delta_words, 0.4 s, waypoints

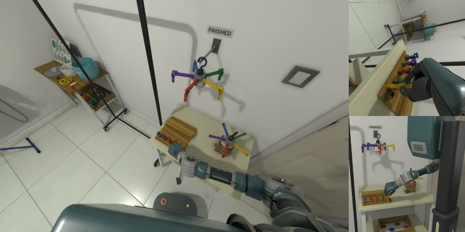R 17 719 276, 23 81 54, -89 -5 46, 1, tips 15 35 125, 16 58 126, 6 44 75, -10 40 66, -21 39 60. Base. Camera 788, 0 80 60, 100 0 0

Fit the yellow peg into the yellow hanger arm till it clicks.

R up 6 away 1 close 1t501511496i502489495m500500495r500500496l501500496 B500500500
